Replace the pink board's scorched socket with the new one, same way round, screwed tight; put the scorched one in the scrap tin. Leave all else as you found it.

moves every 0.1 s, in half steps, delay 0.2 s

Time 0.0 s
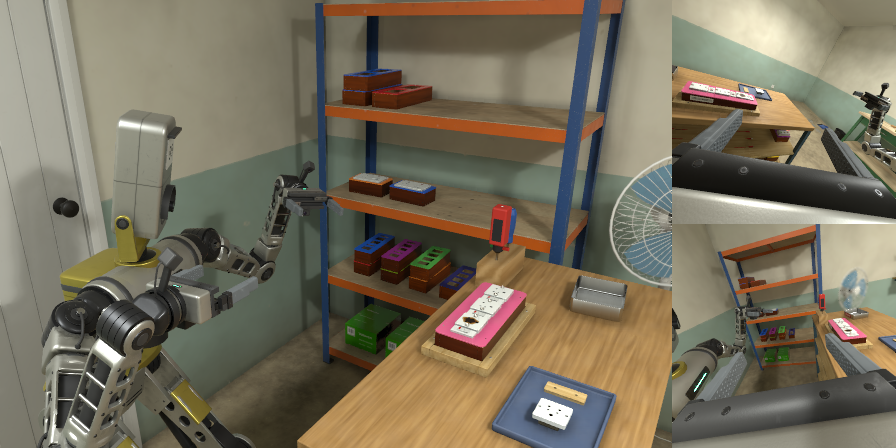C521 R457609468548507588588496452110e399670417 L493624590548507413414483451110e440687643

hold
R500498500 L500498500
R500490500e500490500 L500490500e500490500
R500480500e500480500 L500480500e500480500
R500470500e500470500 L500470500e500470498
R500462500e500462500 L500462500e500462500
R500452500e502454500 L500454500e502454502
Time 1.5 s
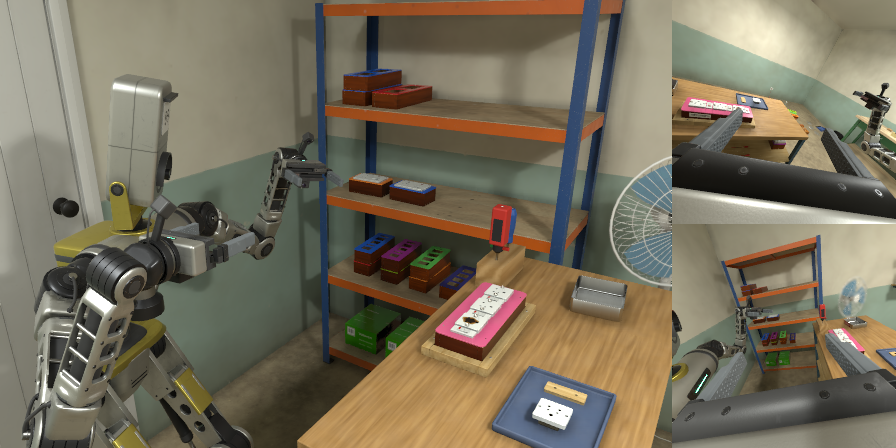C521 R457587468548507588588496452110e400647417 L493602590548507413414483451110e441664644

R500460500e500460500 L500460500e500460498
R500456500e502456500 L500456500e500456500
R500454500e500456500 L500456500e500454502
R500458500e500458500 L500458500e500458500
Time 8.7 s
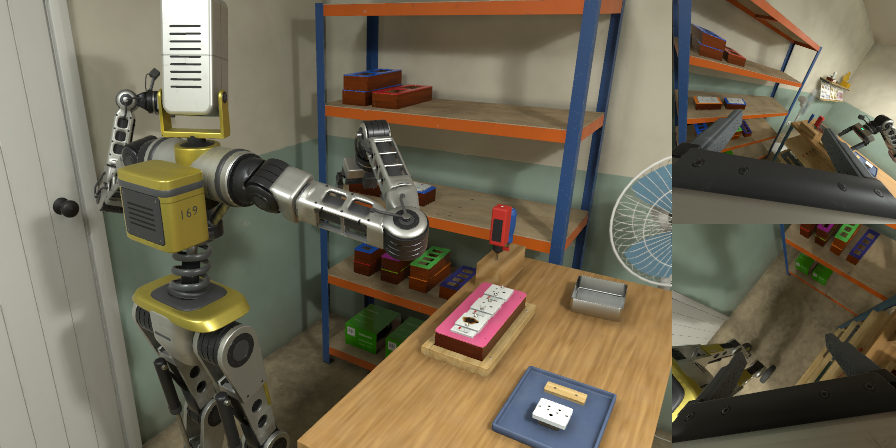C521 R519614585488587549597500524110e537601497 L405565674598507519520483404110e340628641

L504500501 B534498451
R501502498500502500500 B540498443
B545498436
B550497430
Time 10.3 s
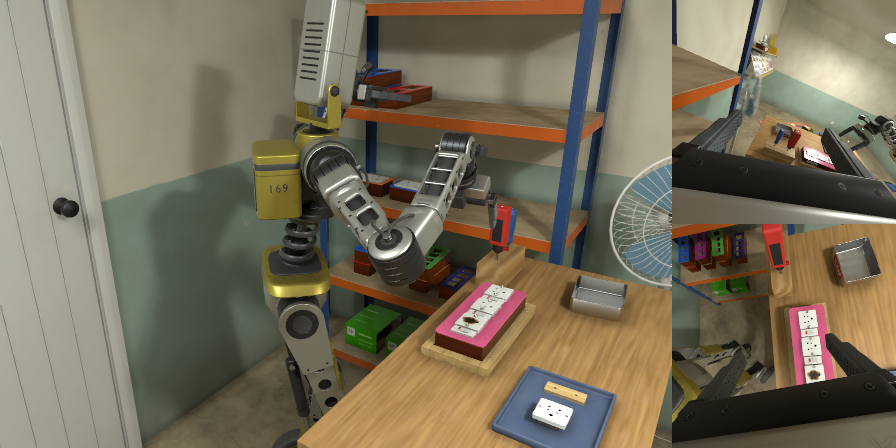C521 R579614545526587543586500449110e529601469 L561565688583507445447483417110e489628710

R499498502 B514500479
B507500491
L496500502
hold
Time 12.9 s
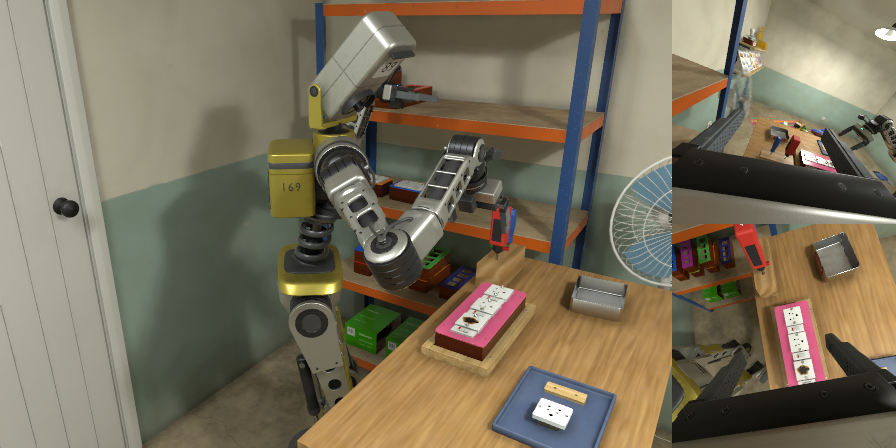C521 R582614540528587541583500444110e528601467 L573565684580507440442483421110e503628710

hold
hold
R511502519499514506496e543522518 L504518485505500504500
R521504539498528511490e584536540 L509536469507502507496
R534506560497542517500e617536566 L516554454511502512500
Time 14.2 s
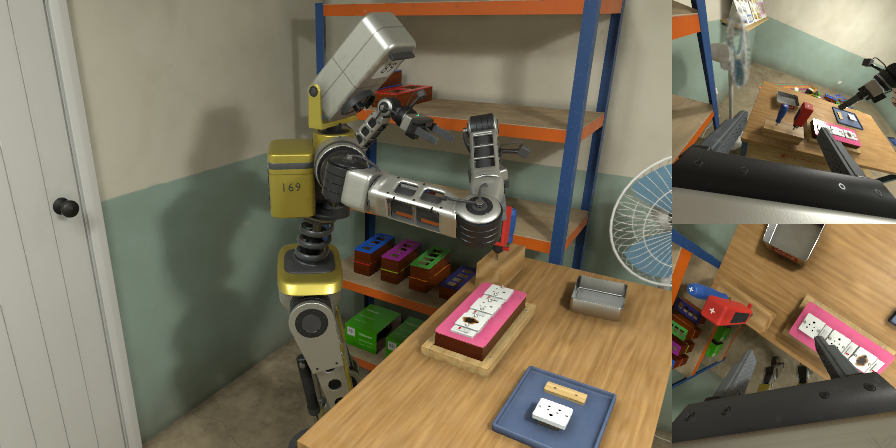C521 R601617575521597511507510401082e575592505 L586597659571541443442490419097e501625713

R541508591496564522496e530448606 L539574437516502515496e547454517
R538508583498560521500 L529574434516502515500e564490496
R533508572500552517500 L521572430515502514497e576526472
R524506554501538514500e503490569 L513572426515502514500
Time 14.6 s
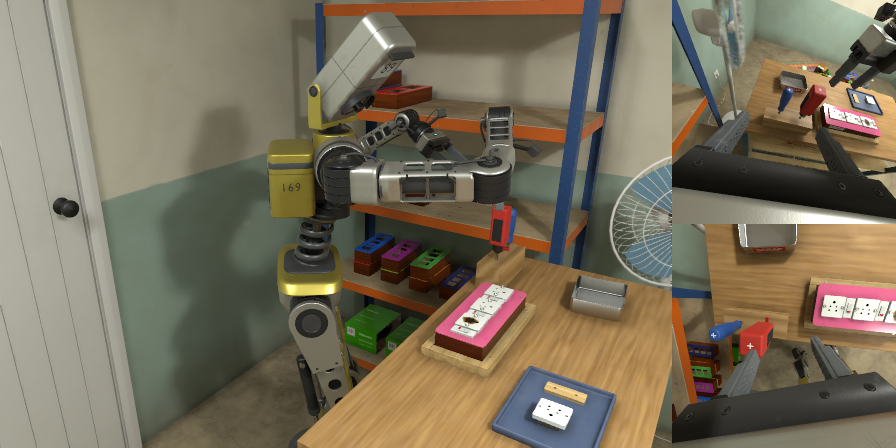C521 R610619594507600501461504408072e582581527 L594613646565556448441494419093e511618715

R515504538501526509500e500486547 L504572423515502514500
R508500521502514506500e499494526 L495572425516504515500
R503500508501504502497 L483570426518504514496
R501502502503500500497 L476564436517502513500
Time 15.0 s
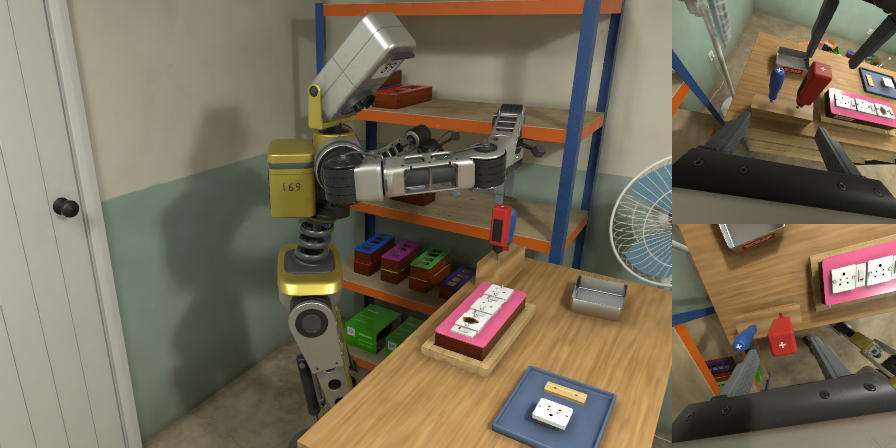C521 R614619603500600499442500418072e582579539 L595629630557568454440497420090e526627705

L472554448514502512500
R500500500500500500500 L480540463510502510500
L494528475508502507500
L499516486
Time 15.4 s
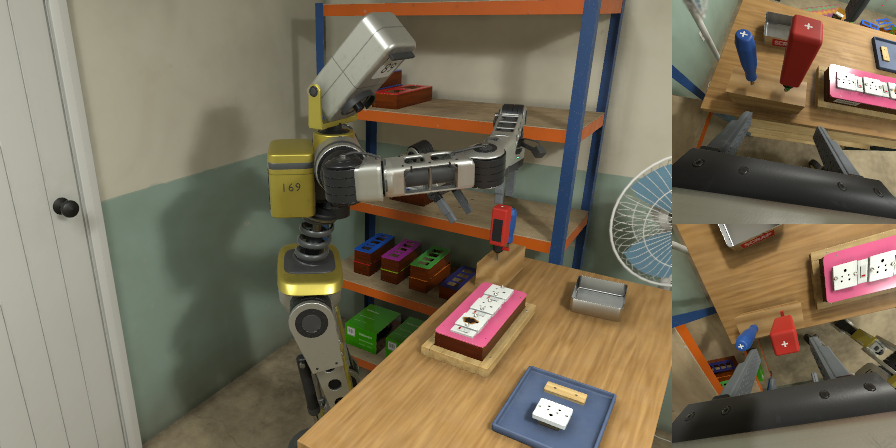C521 R614619603500600500442500418069e582579539 L590640619550577461439500421086e533633696

L501506494501500502500
hold
hold
R497516500
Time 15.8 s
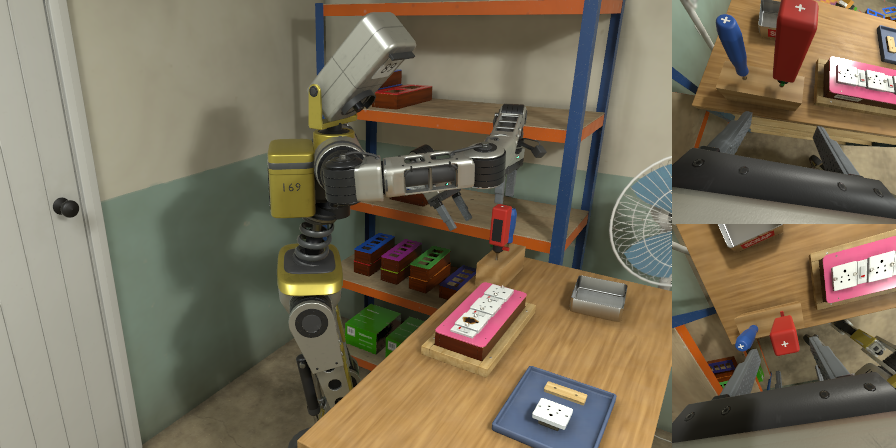C521 R614619603500600500442500418069e582579539 L590643617549579462438500421086e535634694

R497534500
R497548500
R497552500
R500552500
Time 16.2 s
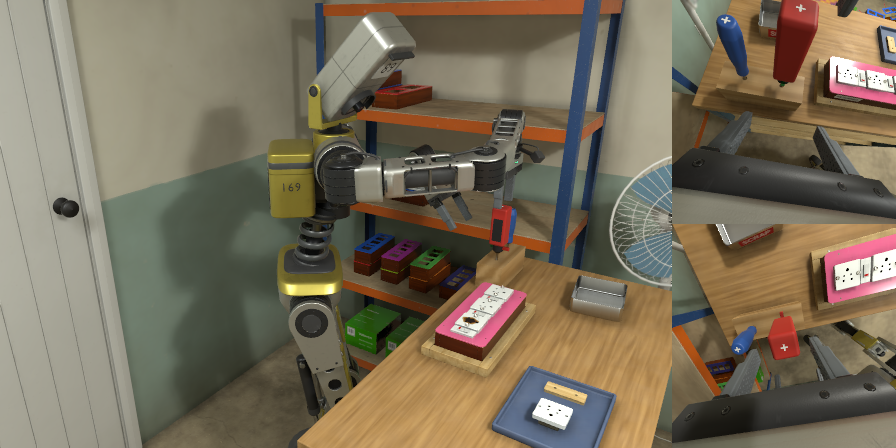C521 R613625603500600500442500418069e583582538 L590642617549579462438500421086e535634694

R500548500
R500538500
R500526500
hold
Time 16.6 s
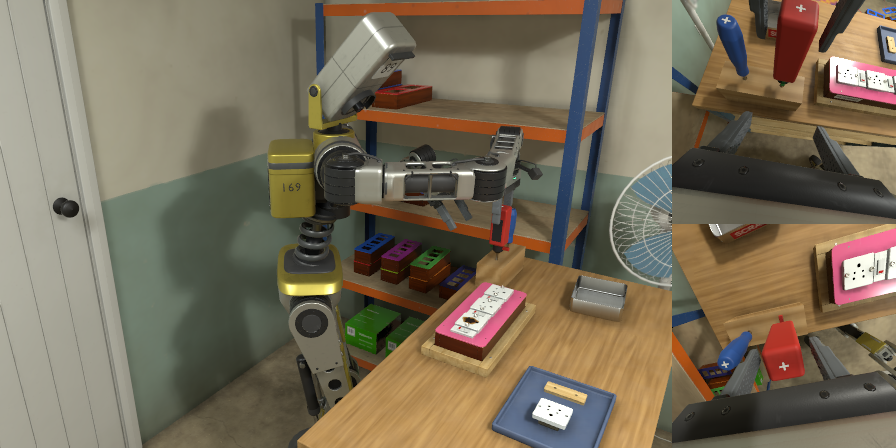C521 R613636603500600500442500418069e583588538 L590643617549579462438500421086e535634694

R500504500
R500500500500500500460
R500500500500500500460
R500500500500500500460
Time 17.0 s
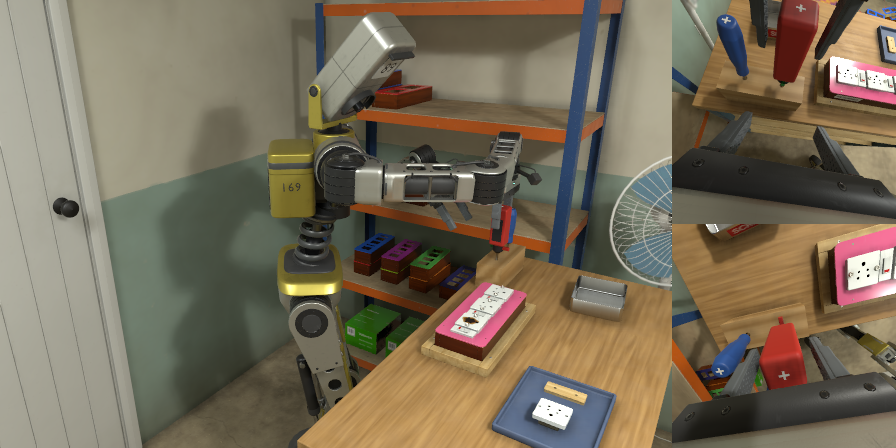C521 R613637603500600500442500418061e583588538 L590643617549579462438500421086e535634694

R500500500500500500490
R500500500500500500490
R500500500500500500490
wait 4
R500472500
R500442500
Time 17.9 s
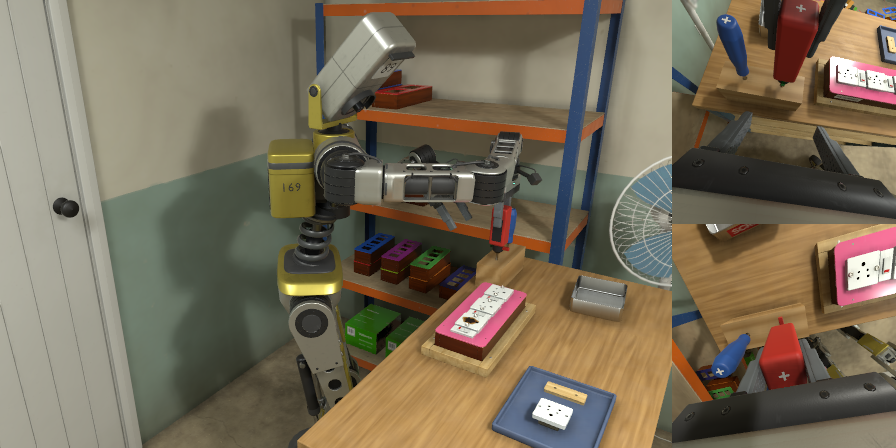C521 R613637603500600500442500418042e583588538 L590643617549579462438500421086e535634694

R500418500
R498410497500498500500 L499498496
R491410481500488500500e495448486 L498492474494506495500
R483424460501476502500e491446457 L498482447485514489500
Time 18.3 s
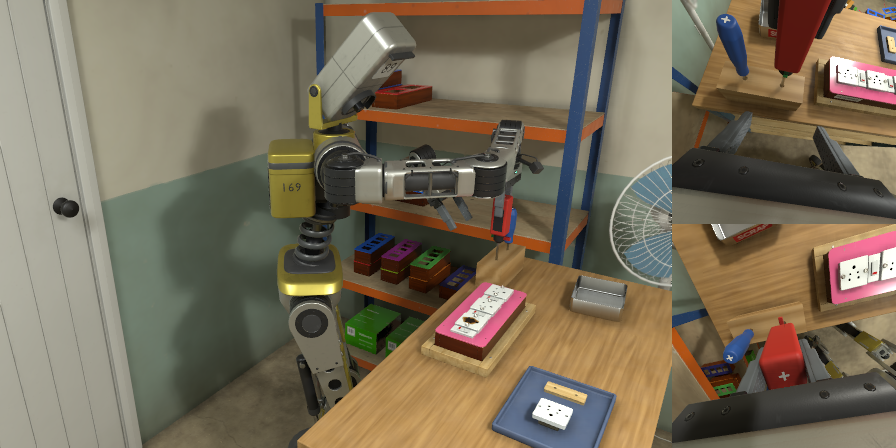C521 R613625603500600500442500418042e583581538 L590642617549579462438500421086e535634694

R472454431500458500500e487454425 L496472419477522482500
R461482409500444500500e483478399 L495466402472526478500
R456496399501438502500e480500394 L492464394471528477500
R455498397501436502500e471508392 L492462394471530477500
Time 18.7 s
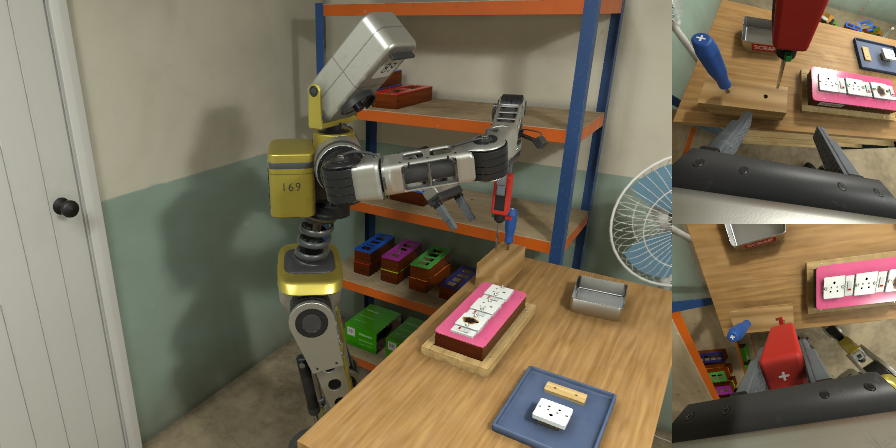C521 R609612592500600500463500407042e580572524 L590638604550568447429497429086e536638688

R455500397498436501500e460494398 L491462395470530475500
R455500401498438501500e454496403 L492462397470528475500
R460500411500444500500e453504415 L494470400473524480500
R466500423500452500500 L502480407478520484500
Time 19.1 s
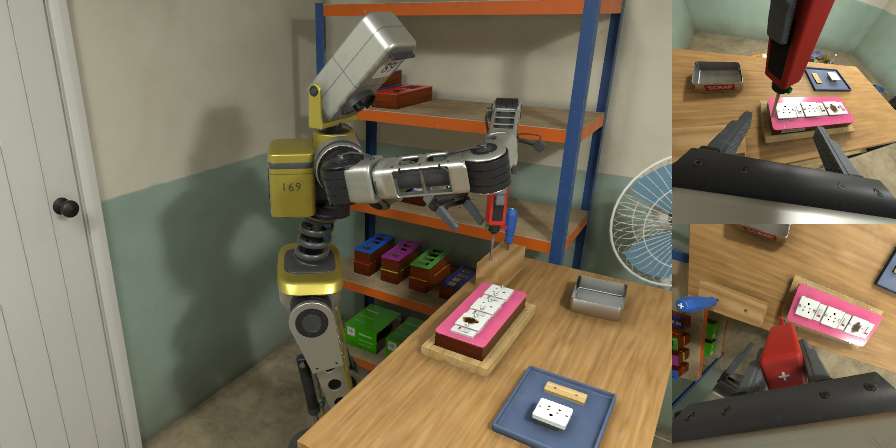C521 R599612570500600500508500400042e572572502 L588630581546546424415497447086e538643678

R476498443498464501500 L511494420486514488500
R486498463498476501500 L517508435492508493500
R493500483 L522516445
L522518452
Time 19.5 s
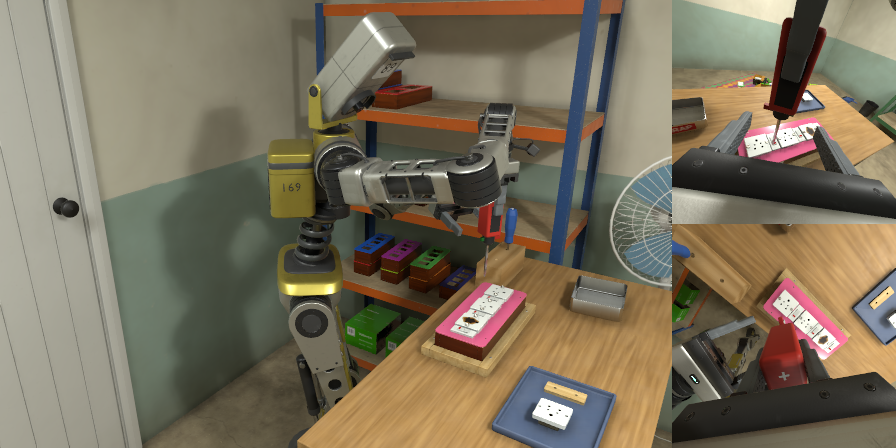C521 R593612556500600500539500408042e565574491 L589627562540530413409500458086e542645667

R500498500 L517516463
L511512475
L506506488
L502502496
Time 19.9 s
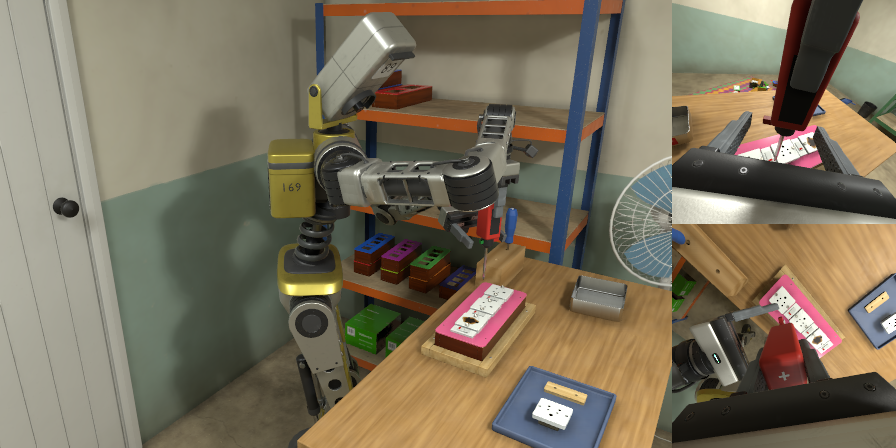C521 R592612554500600500541500409042e564574490 L593631553539529413409500459086e543646659

hold
hold
L489500495
L479500491
L475498489
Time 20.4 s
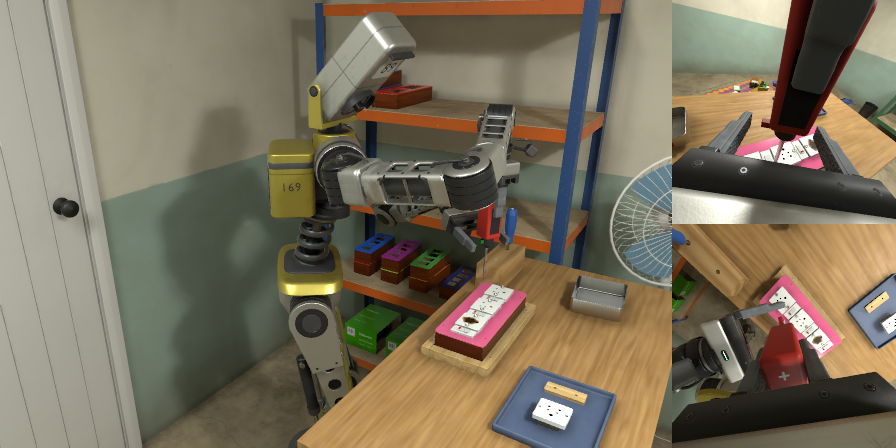C521 R592612554500600500541500409042e564574490 L593631552539529413409500459086e543646658

L479498491
L488498494
R503498500502500499500 L492498496
hold
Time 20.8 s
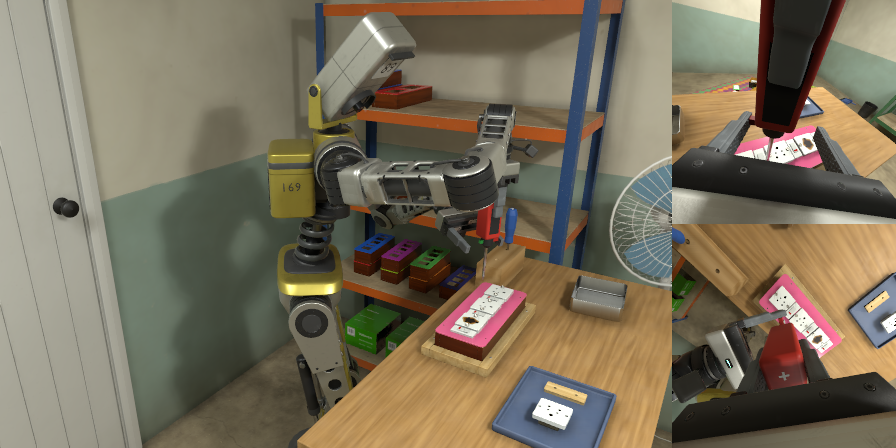C521 R592612554499600499541500409042e564574491 L589631550540530413409500459086e541648656

hold
L504496519
L503490542
L491484566501498502500
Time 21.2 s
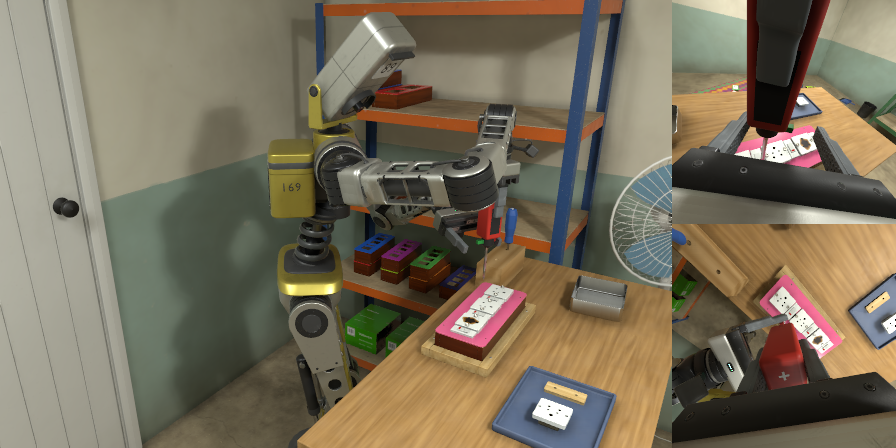C521 R592612554500600500541500409042e564574490 L588631550539529413409500459086e541648658

R497498500500498500500 L481484583504496505500e485490571
R490500483500492500500 L488496588510490507500e485488568
R483502463500482500500 L497512588517484513500e487488557
R473502443500474500500 L504522584520480517500e490488547
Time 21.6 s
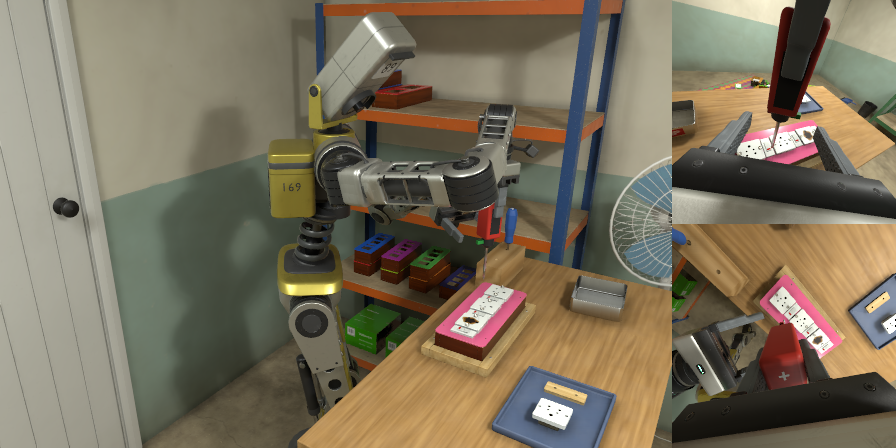C521 R592612554500600500542500409042e563575489 L587628565541532414410499457086e539646671

R468502432500468500500 L507524581523478518500
R466504426500466500500 L509526580523478518500
R466504426500466500500 L507526581523478518500
R466504426498466501500 L508526583523480518500
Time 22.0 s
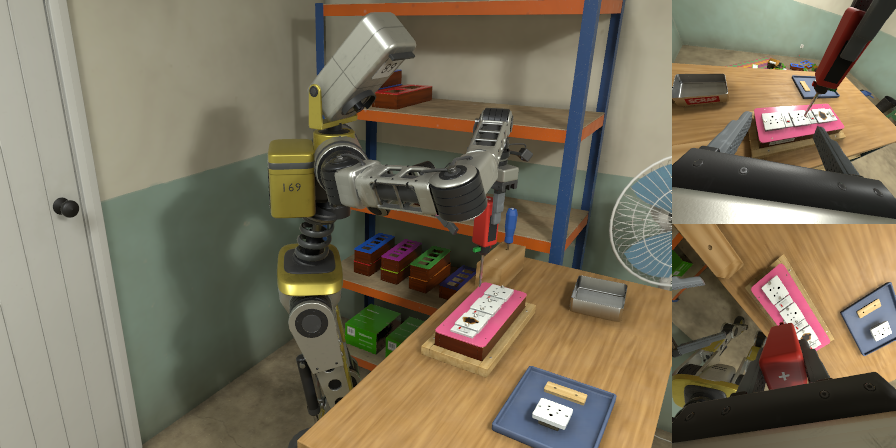C521 R586613542500600500560500420042e552578478 L588632583548549427417497444086e537643680

R465506429498468501500 L508524583522480516500
R469510434500474500500 L507524581522478516500
R472514441500480500500 L505524578522480516500
R480512455500488500500 L503520569519482516500
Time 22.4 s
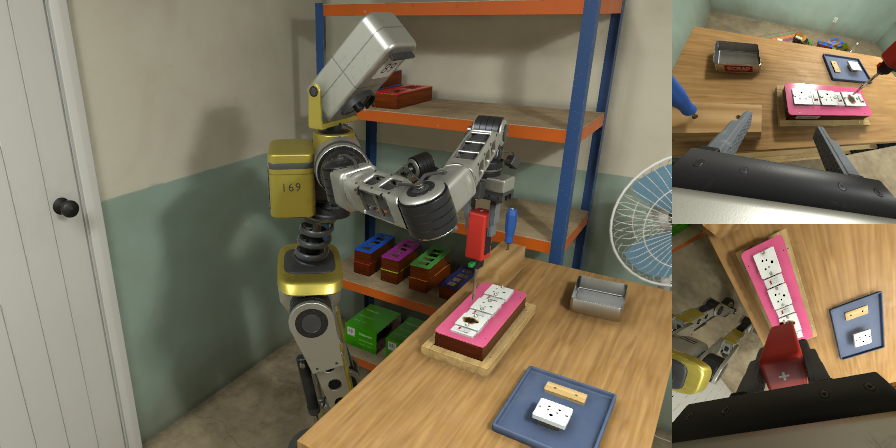C521 R579615526500600500577500436042e537582469 L589638600550566444427497431086e536639688

R487508472498492501500 L504518559515484514500
R493504488 L503512542511490509500
L503508528509494506500
L501504514504496502500
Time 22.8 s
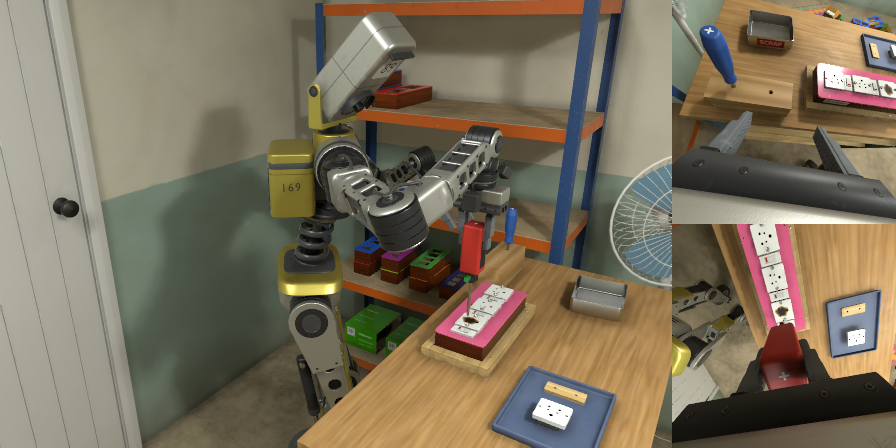C521 R575617518500600500582500443042e529584466 L590642614549577459437499422086e535635693

hold
hold
hold
hold
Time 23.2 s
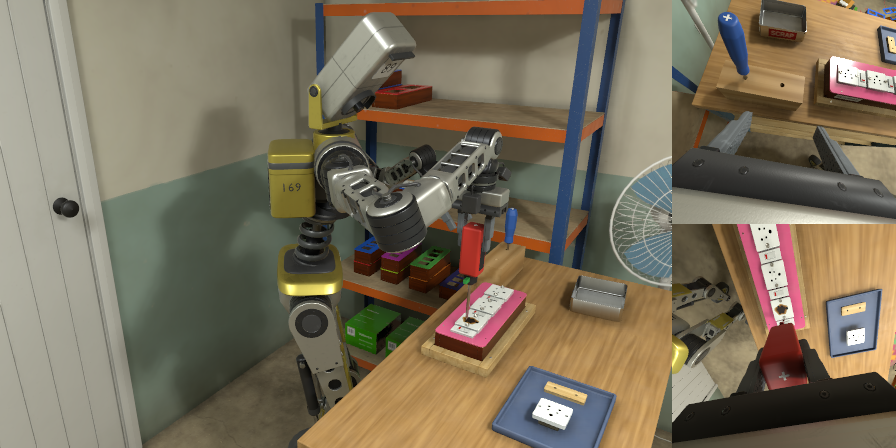C521 R575618518500600500582500443042e529584466 L590643617549579462439500421086e535635693

R501500502
R504506502
R504508502
R503506500
R501506502
R500506500
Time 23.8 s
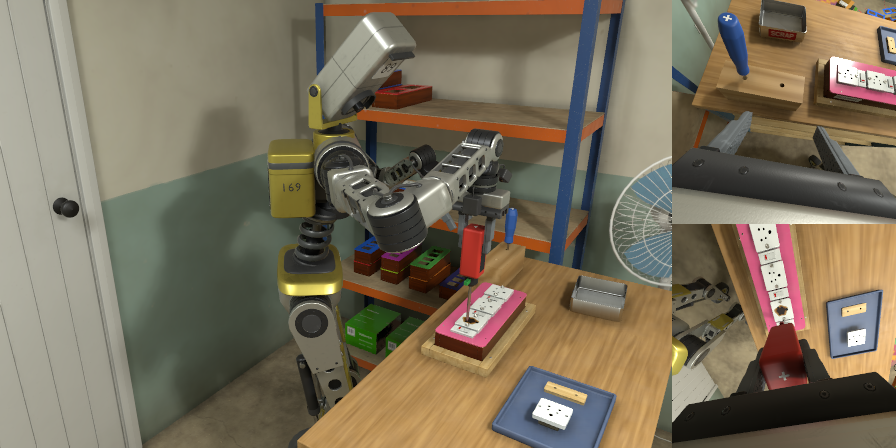C521 R575619518499600500582500443042e529584466 L590643617549579462439500421086e535635693

R500506500
R500504500
R498506501
R498506501
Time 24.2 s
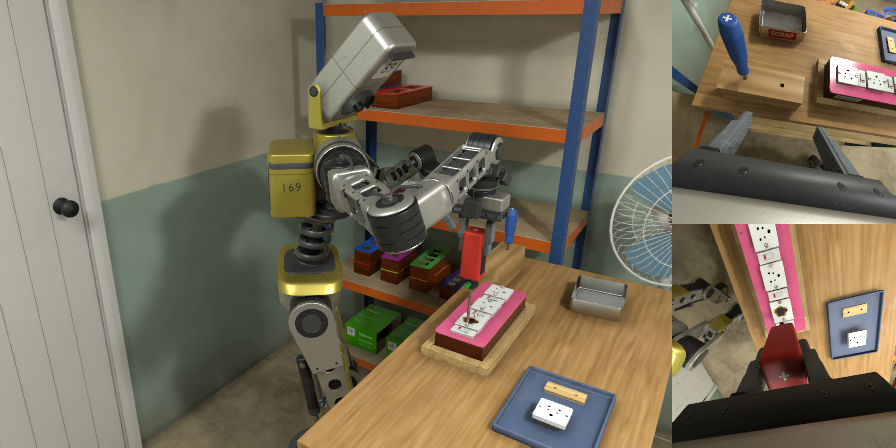C521 R576621518500600500582500443042e529584466 L590643617549579462439500421086e535635693

R500506500
R500506500
R500508500
hold
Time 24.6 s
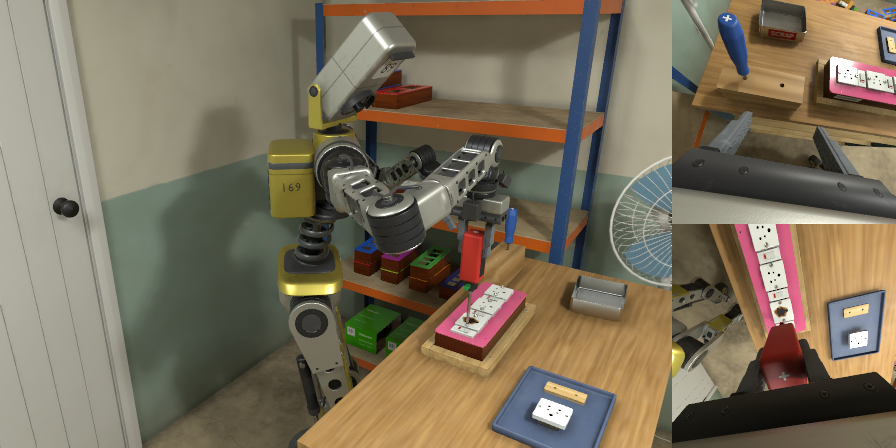C521 R576622518500600500582500443042e529584466 L590642617549579462439500421086e535635693

hold
R500510500
hold
R500512500
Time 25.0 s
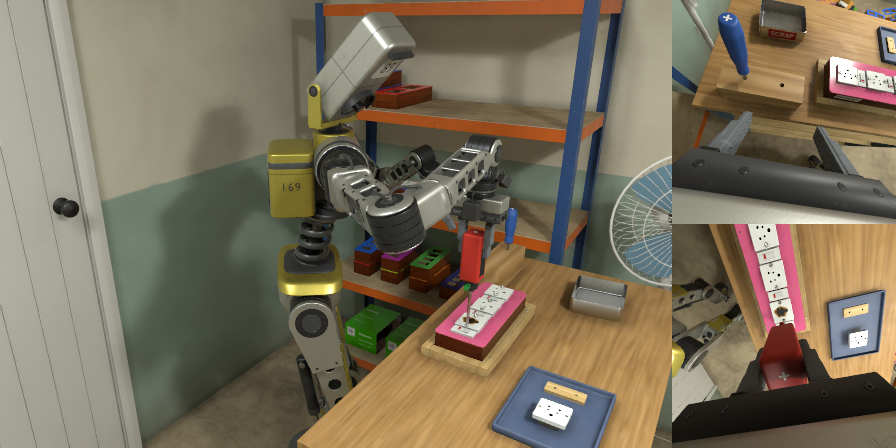C521 R575622518500600499582500443042e529584466 L590643617549579462439500421086e535635693

hold
hold
hold
hold
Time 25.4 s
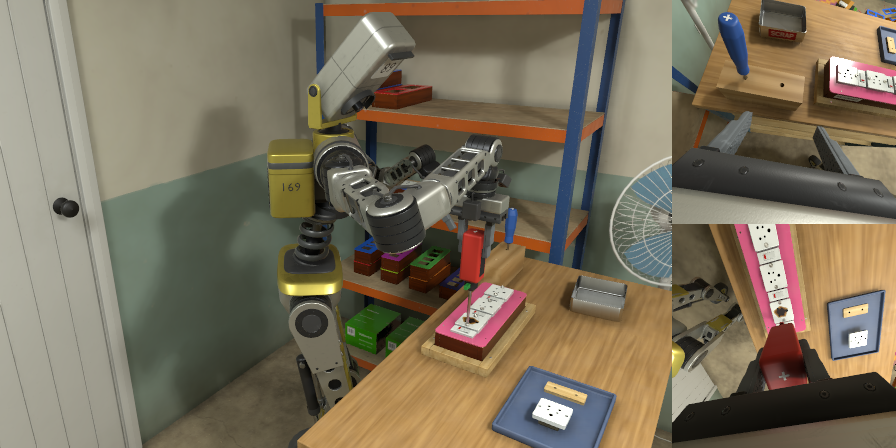C521 R575621518500600499582500443042e529584466 L590643617549579462439500421086e535635693

hold
hold
hold
R502514499
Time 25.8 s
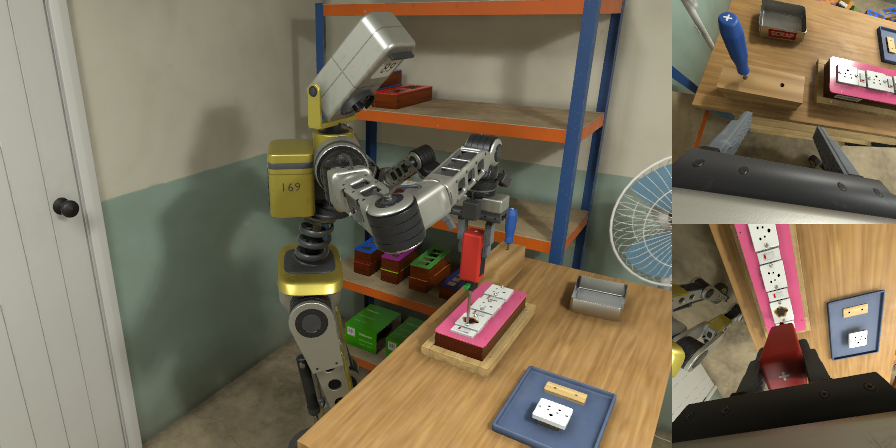C521 R575621518500600499582500443042e529584466 L590643617549579462439500421086e535635693

hold
R499512498
hold
hold
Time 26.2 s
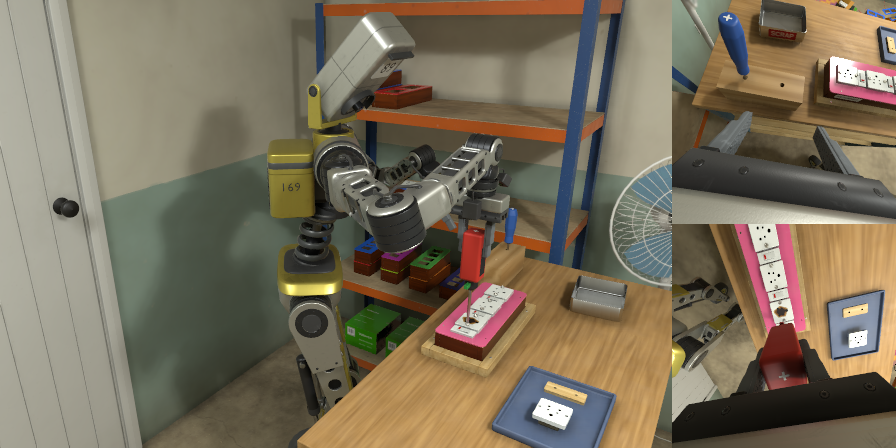C521 R576621518500600499582500443042e529584466 L590643617549579462439500421086e535635693

hold
R502514499
hold
hold
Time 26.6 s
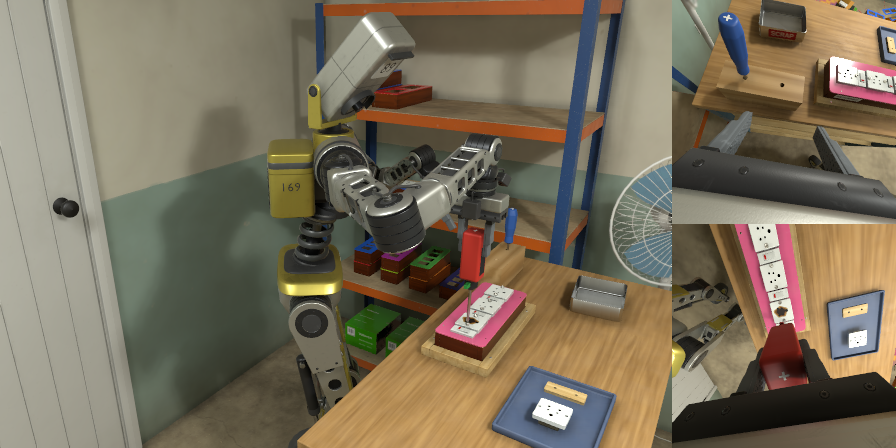C521 R575621518500600499582500443042e529584466 L590642617549579462439500421086e535635693

hold
hold
R500514500
hold
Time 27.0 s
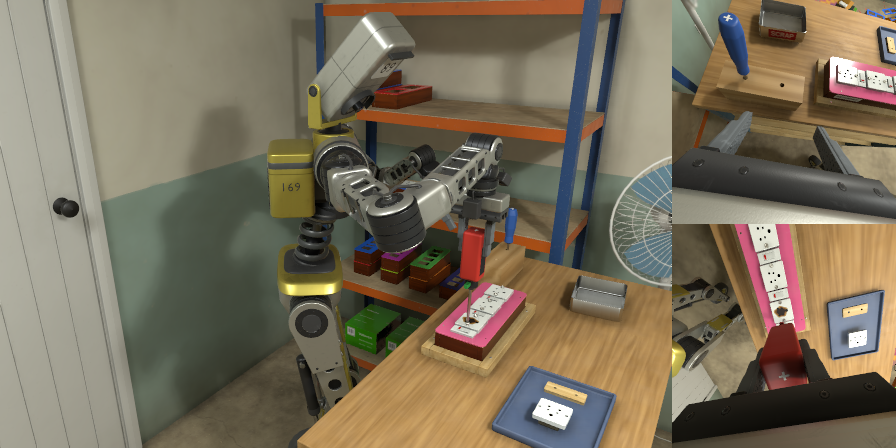C521 R576621518500600499582500443042e529584466 L590642617549579462439500421086e535635693

hold
hold
hold
hold
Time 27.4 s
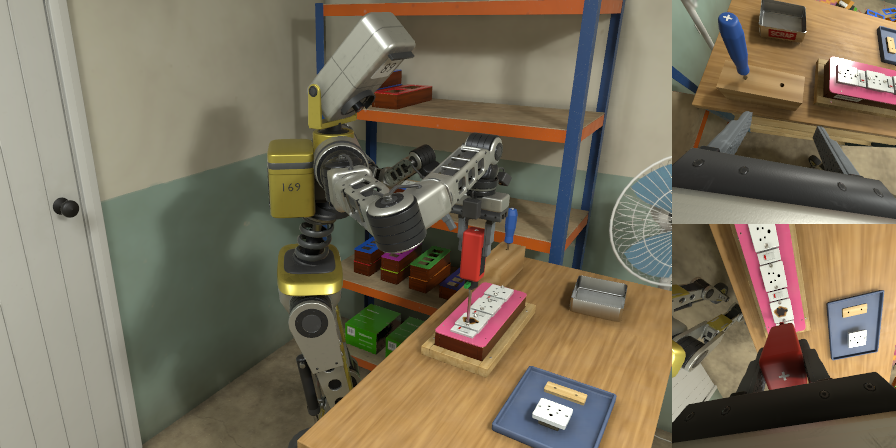C521 R575621518500600499582500443042e529584466 L590643617549579462439500421086e535635693

hold
R500502500503500500500
R501490502
R508482511
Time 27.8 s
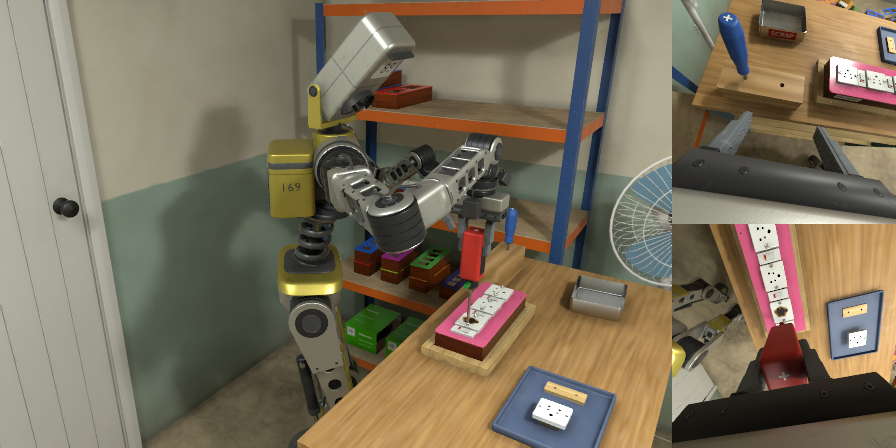C521 R575621518500600499582500443042e529584466 L590642617549579462439500421086e535635693

R516480525
R524490537
R528498539
R522500531
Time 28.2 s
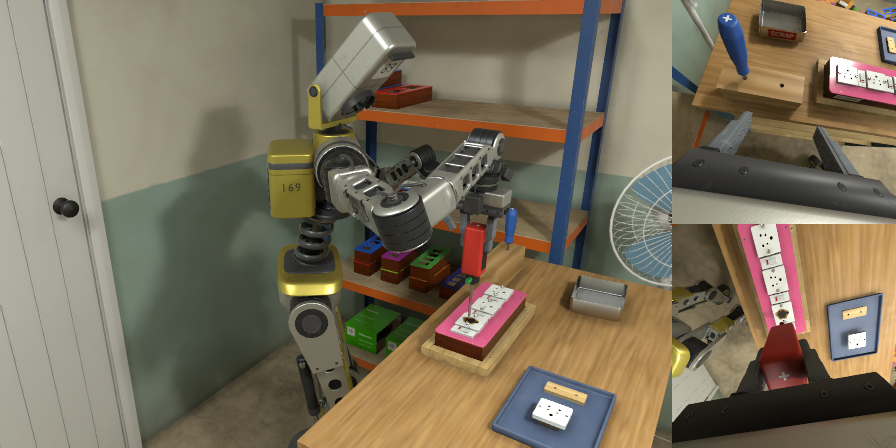C521 R578618522500600501582501443042e535583468 L590642617549579462439500421086e535635693

R515500521
R508498511
hold
R498498501
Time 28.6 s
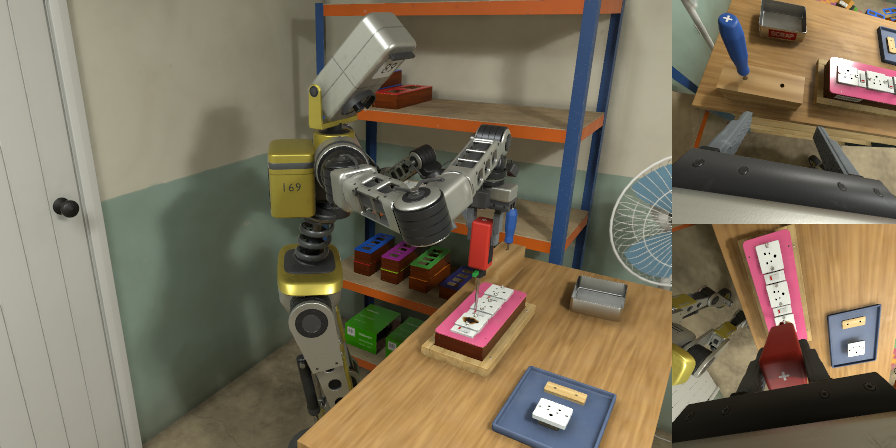C521 R582618527500600500582501443042e541583471 L590642617549579462439500421086e535635693

hold
hold
hold
R500502500
